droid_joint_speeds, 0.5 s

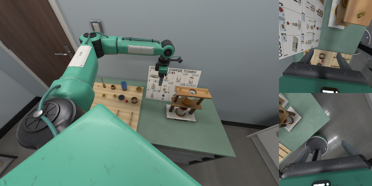R joints 109 64 -94 118 -77 97 -125, 487 -312 1148, 0 0 -100, 0 -100 0, 110. L joints 95 48 -96 101 93 -86 -7, 596 247 1037, 0 -1 -100, -87 -50 0, 79. Torso joints 685. Base. Head 38 49. Camera 117 48 1473, 51 41 -76, 62 -78 0

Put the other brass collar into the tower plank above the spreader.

[0.03, -0.01, -0.02, -0.01, 0.02, 0.00, 0.00, 0.00, -0.08, 0.33, -0.08, -0.17, -0.07, 0.12, -0.49, 0.28, -0.007, 0.000, 0.000, 0.000, 0.00, 0.00]
